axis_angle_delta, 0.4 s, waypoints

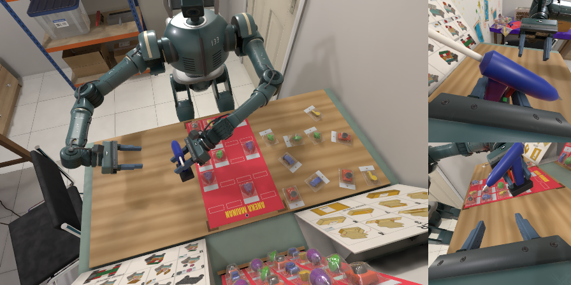R 509 -336 955, 1 89 -46, 100 0 1, 66. L 583 -202 967, 23 -89 -40, -97 -15 -21, 44. Base. Camera 941 -120 1661, -51 9 -86, 24 97 -5

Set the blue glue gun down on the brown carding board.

right position: -0.1 0.0 0.0; rotation: -0.83 0.51 0.21 0.2
left position: -5.3 -4.5 -1.0; rotation: -0.04 0.85 -0.53 11.6; gripper: 4.1
base: 0.0 0.0 0.0
